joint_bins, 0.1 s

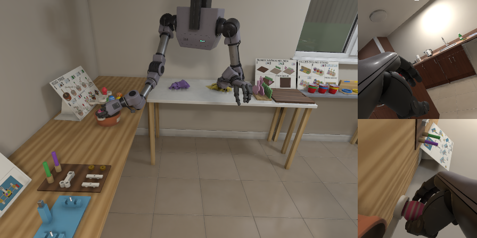R joints 31 -2 34 -90 -43 32, 654 -358 122, 9 -90 -42, 99 10 -1, 37, tips 15 19 124, 23 71 126, 5 71 125, -12 43 56, -28 39 51. L joints -14 14 120 -46 -55 68, 452 421 295, 55 33 -77, -52 -59 -62, 41, tips 15 -19 124, 23 -75 126, 5 -74 125, -11 -40 66, -27 -38 59. Torso joints 622. Base. Camera 1511 519 733, -81 -34 -48, -41 91 4

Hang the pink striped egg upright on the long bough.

129 128 127 127 128 129 60 128 128 128 128 128 128 128 128 128 128 128 128 128 128 128 128 128 128 128 128 128 108 128 128 128 128 128 128 128 128 128 128 128 128 128 128 128 128 128 128 128
